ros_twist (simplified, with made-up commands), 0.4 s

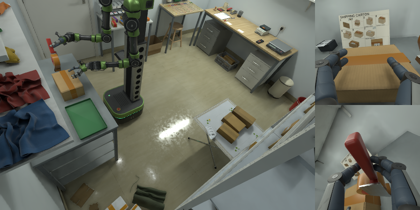R 622 -252 276, 96 22 -17, 6 -75 -66, 16, tips 0 -17 145, 12 13 144, -12 19 146. L 568 53 173, 97 4 -22, 0 -98 -19, 93, tips 0 56 146, 12 -54 147, -12 -54 147. Base. Camera 788 1367 1333, -47 -43 -77, -80 58 16

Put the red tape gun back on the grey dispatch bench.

right_twist: {linear: {x: 0.020, y: -0.035, z: -0.016}, angular: {x: -0.26, y: -0.28, z: -0.10}}
right_gripper: {position: 0.001}
right_thumb: {thumb_x: 0.000, thumb_y: 0.000, thumb_z: 0.000}
right_index: {index_x: 0.000, index_y: 0.000, index_z: 0.000}
right_middle: {middle_x: 0.000, middle_y: 0.000, middle_z: 0.000}
left_twist: {linear: {x: 0.058, y: 0.123, z: -0.003}, angular: {x: 0.70, y: 0.04, z: -0.20}}
left_gripper: {position: 0.059}
left_thumb: {thumb_x: 0.000, thumb_y: -0.035, thumb_z: 0.000}
left_index: {index_x: 0.000, index_y: 0.037, index_z: 0.000}
left_middle: {middle_x: 0.000, middle_y: 0.037, middle_z: 0.000}
cmd_vel: {linear: {x: 0.000, y: 0.000}, angular: {z: 0.000}}
